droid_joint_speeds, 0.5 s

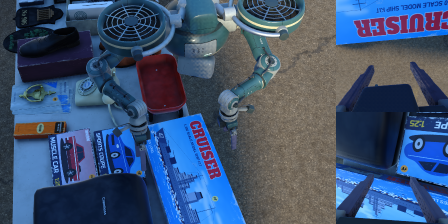R joints 65 59 -75 98 62 -71 -55, 417 -288 177, 33 -4 -94, -94 -11 -32, 80. L joints 74 13 -81 76 70 -96 -24, 383 68 186, 2 10 -99, -100 -9 -3, 80. Torso joints 595. Camera 1440 -346 1737, -62 10 -78, 18 98 -2

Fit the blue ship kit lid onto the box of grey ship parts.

done
